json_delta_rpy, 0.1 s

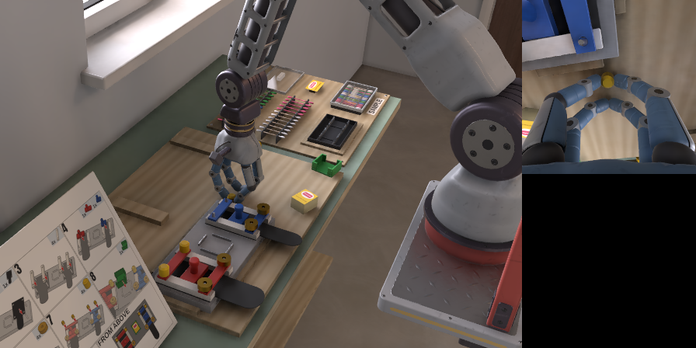R 738 -112 28, 0 0 -100, 99 -13 0, 13, tips 19 -16 145, 18 13 145, -18 6 143, -18 -7 143. Camera 245 1003 899, 30 -77 -56, -91 -40 6

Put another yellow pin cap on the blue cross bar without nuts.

{"arm": {"position": {"x": 0.2, "y": 0.4, "z": 5.5}, "grip": 0.00}}
